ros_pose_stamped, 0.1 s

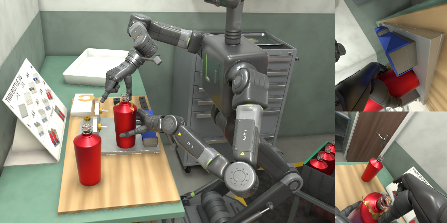R 477 78 229, 18 10 -98, 86 48 20, 71, tips 16 -11 123, 15 106 124, 6 44 74, -10 40 66, -21 39 60. L 452 74 97, 95 -13 -30, 14 99 3, 70, tips 16 -3 125, 21 -90 128, 5 -86 126, -13 -90 121, -28 -102 104. Base. Camera 554 1194 762, -21 -86 -46, -98 21 5
right_pose: {position: {x: 0.4768, y: 0.0780, z: 0.2287}, orientation: {x: 0.505, y: 0.857, z: 0.088, w: 0.053}}
right_gripper: {position: 0.0710}
right_thumb: {thumb_x: 0.0157, thumb_y: -0.0114, thumb_z: 0.1233}
right_index: {index_x: 0.0149, index_y: 0.1057, index_z: 0.1236}
right_middle: {middle_x: 0.0064, middle_y: 0.0435, middle_z: 0.0744}
right_ring: {ring_x: -0.0096, ring_y: 0.0405, ring_z: 0.0661}
right_little: {little_x: -0.0212, little_y: 0.0392, little_z: 0.0599}
left_pose: {position: {x: 0.4515, y: 0.0743, z: 0.0974}, orientation: {x: 0.066, y: 0.803, z: -0.030, w: 0.591}}
left_gripper: {position: 0.0698}
left_thumb: {thumb_x: 0.0161, thumb_y: -0.0028, thumb_z: 0.1252}
left_index: {index_x: 0.0213, index_y: -0.0897, index_z: 0.1280}
left_middle: {middle_x: 0.0047, middle_y: -0.0855, middle_z: 0.1263}
left_ring: {ring_x: -0.0126, ring_y: -0.0897, ring_z: 0.1215}
left_little: {little_x: -0.0276, little_y: -0.1017, little_z: 0.1037}
base: {forward: 0.0000, left: 0.0000, turn_left: 0.000}

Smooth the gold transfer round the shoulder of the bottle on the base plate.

right_pose: {position: {x: 0.4756, y: 0.0879, z: 0.2275}, orientation: {x: 0.505, y: 0.857, z: 0.089, w: 0.053}}
right_gripper: {position: 0.0714}
right_thumb: {thumb_x: 0.0147, thumb_y: -0.0124, thumb_z: 0.1233}
right_index: {index_x: 0.0150, index_y: 0.1057, index_z: 0.1238}
right_middle: {middle_x: 0.0064, middle_y: 0.0435, middle_z: 0.0747}
right_ring: {ring_x: -0.0100, ring_y: 0.0405, ring_z: 0.0660}
right_little: {little_x: -0.0214, little_y: 0.0392, little_z: 0.0598}
left_pose: {position: {x: 0.4515, y: 0.0748, z: 0.0977}, orientation: {x: 0.066, y: 0.804, z: -0.031, w: 0.590}}
left_gripper: {position: 0.0548}
left_thumb: {thumb_x: 0.0125, thumb_y: -0.0540, thumb_z: 0.1162}
left_index: {index_x: 0.0213, index_y: -0.0677, index_z: 0.1290}
left_middle: {middle_x: 0.0052, middle_y: -0.0649, middle_z: 0.1212}
left_ring: {ring_x: -0.0126, ring_y: -0.0895, ring_z: 0.1214}
left_little: {little_x: -0.0282, little_y: -0.1002, little_z: 0.1044}
